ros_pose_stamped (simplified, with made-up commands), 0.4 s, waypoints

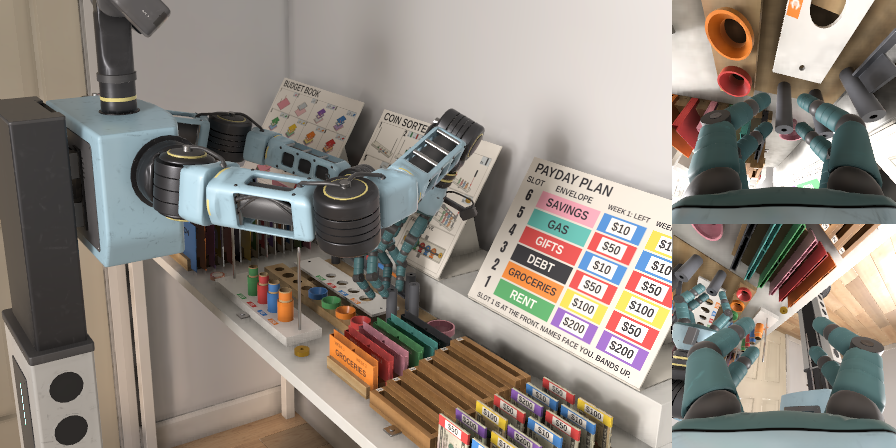R 438 -293 251, -27 32 -91, -77 -64 0, 60, tips 19 -38 131, 19 38 131, -19 38 131, -19 -38 131. L 525 -128 81, 9 -33 -94, 97 26 0, 26, tips 19 21 131, 19 -21 131, -19 -21 131, -19 22 131. Base. Camera -395 -1441 788, 49 80 -34, 85 -52 0
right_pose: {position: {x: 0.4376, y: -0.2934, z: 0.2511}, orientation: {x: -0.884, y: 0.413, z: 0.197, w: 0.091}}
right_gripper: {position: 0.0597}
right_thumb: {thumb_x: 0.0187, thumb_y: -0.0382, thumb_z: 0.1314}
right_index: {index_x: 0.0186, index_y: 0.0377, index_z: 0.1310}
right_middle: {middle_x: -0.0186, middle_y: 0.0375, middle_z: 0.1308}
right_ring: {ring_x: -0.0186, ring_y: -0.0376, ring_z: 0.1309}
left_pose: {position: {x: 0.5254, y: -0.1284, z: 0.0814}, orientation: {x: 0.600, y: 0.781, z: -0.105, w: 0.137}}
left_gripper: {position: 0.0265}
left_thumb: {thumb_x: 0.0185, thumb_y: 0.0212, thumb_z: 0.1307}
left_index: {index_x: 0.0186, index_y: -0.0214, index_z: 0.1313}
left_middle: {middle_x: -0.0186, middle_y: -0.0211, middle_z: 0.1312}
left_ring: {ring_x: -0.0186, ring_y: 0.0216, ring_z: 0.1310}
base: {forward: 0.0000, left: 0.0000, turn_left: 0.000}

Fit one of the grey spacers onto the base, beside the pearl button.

right_pose: {position: {x: 0.4375, y: -0.2933, z: 0.2512}, orientation: {x: -0.884, y: 0.413, z: 0.197, w: 0.090}}
right_gripper: {position: 0.0601}
right_thumb: {thumb_x: 0.0187, thumb_y: -0.0387, thumb_z: 0.1311}
right_middle: {middle_x: -0.0186, middle_y: 0.0376, middle_z: 0.1307}
right_ring: {ring_x: -0.0186, ring_y: -0.0384, ring_z: 0.1307}
left_pose: {position: {x: 0.5252, y: -0.1277, z: 0.0744}, orientation: {x: 0.599, y: 0.782, z: -0.105, w: 0.137}}
left_gripper: {position: 0.0129}
left_thumb: {thumb_x: 0.0185, thumb_y: 0.0148, thumb_z: 0.1307}
left_index: {index_x: 0.0186, index_y: -0.0135, index_z: 0.1312}
left_middle: {middle_x: -0.0186, middle_y: -0.0133, middle_z: 0.1312}
left_ring: {ring_x: -0.0186, ring_y: 0.0138, ring_z: 0.1310}
base: {forward: 0.0000, left: 0.0001, turn_left: 0.000}
